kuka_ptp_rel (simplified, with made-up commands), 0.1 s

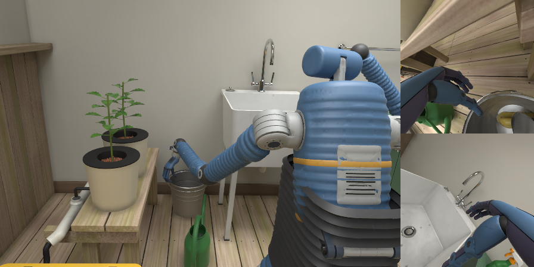R joints 93 44 -29 126 66 -91 35, 675 -179 1019, 35 19 -92, 80 44 40, 116, tips 15 -27 139, 23 111 142, 6 111 142, -11 112 137. L joints 59 22 7 51 -12 -104 112, 835 661 309, 13 -13 -98, 69 -70 19, 50, tips 15 -9 144, 23 -73 142, 6 -74 142, -11 -75 138. Torso joints 95. Camera -955 563 1244, 94 -4 -33, -3 -100 3

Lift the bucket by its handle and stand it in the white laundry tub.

L: PTP_REL {A1 0.00, A2 -0.03, A3 0.01, A4 -0.21, A5 -0.02, A6 0.20, A7 0.06}
L: GRIP(49.9)
